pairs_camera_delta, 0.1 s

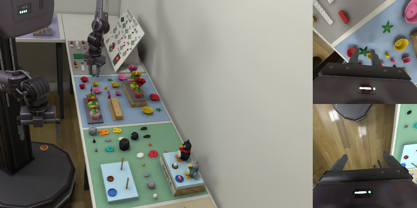R -422 114 1090, -16 79 59, 95 -3 30, 110. L -352 -172 1691, -16 79 59, 92 34 -20, 35. Base. Camera 975, 16 -79 -59

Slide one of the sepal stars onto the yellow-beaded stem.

R: position x=+0 y=+0 z=+0 | L: position x=+10 y=-9 z=-47 rotation rx=+0.1 ry=-0.7 rz=-0.4 grip=-3 | base forward=+0 left=+0 turn_left=+0.0
